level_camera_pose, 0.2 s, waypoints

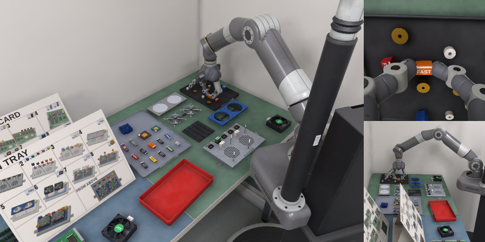R 125 856 1275, 3 100 0, -66 2 75, 16, tips 0 -21 175, 30 120 161, 0 18 177, -30 120 161. Base. Camera 885, -2 63 78, 100 3 0
R531714569503600500434502575016t500500500i500500500m500500500r500500500 B500500500

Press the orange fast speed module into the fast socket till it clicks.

R531713569503600500434502575001t500524489i500492506m500464481r500492506
